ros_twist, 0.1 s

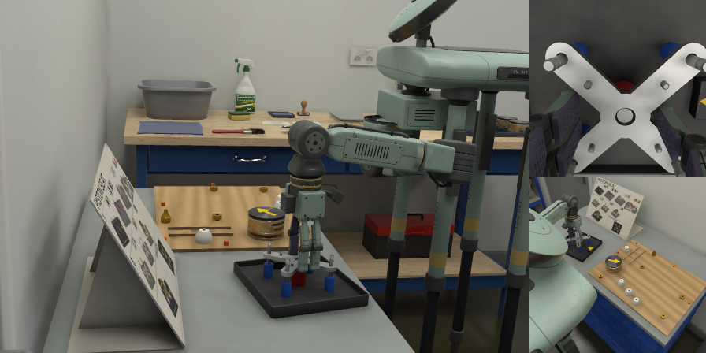R 557 431 925, 0 0 -100, 19 -98 0, 64. Base. Camera 874 1636 1415, -18 -95 -25, -98 18 5

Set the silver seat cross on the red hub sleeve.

twist: {linear: {x: -0.001, y: -0.001, z: -0.040}, angular: {x: 0.00, y: 0.00, z: 0.00}}
gripper: {position: 0.054}
cmd_vel: {linear: {x: 0.000, y: 0.000}, angular: {z: 0.00}}
